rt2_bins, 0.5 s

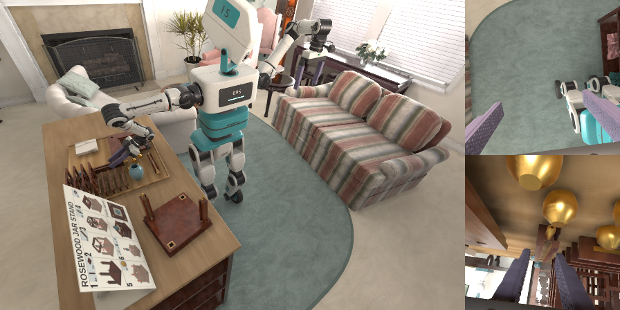R -108 -639 840, -5 -86 -50, 100 -5 0, 40. L 298 324 1267, 0 0 -100, 0 -100 0, 128. Base. Camera 952 -605 1716, -59 45 -67, 56 83 6

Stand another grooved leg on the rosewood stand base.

0 127 128 118 128 128 128 254 128 128 128 128 128 128 0 128 128 128
